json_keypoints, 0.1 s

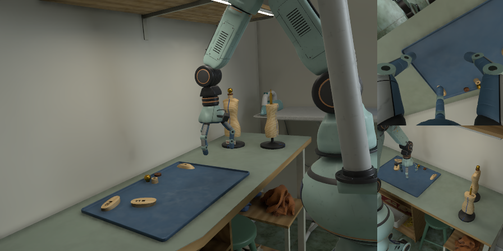R 364 27 142, -2 1 -100, 84 54 -1, 106, tips 0 -61 147, 53 31 147, -53 30 147. Base. Camera -167 889 419, 58 -79 -19, -81 -58 -9
{"arm": {"points": [366.4, 25.2, 261.9, 311.5, -7.4, 142.4, 416.9, 60.9, 141.4], "thumb": [0.0, -61.0, 146.9], "index": [52.5, 30.7, 146.7], "middle": [-52.5, 30.2, 147.1]}, "base": [0.0, 0.0, 0.000]}

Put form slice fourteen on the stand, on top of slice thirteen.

{"arm": {"points": [381.8, 76.4, 255.2, 330.7, 38.9, 135.5, 427.9, 118.4, 135.0], "thumb": [0.0, -61.1, 146.8], "index": [52.3, 30.5, 146.6], "middle": [-52.4, 30.4, 147.0]}, "base": [0.1, 0.1, 0.000]}
